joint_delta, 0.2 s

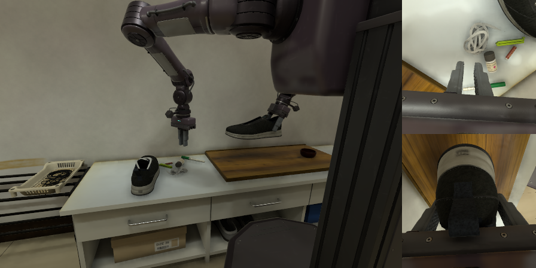R joints 58 47 -66 93 -75 -2 38, 492 -143 602, 1 41 -91, -100 1 -1, 81. L joints 92 55 -119 95 -61 -2 76, 470 312 548, 2 -1 -100, 80 60 1, 16. Torso joints 470. Base. Camera -357 443 808, 94 -24 -25, -24 -97 2

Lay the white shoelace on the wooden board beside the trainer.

R499502502501502504498490 L491468481468517512349500 B500500500
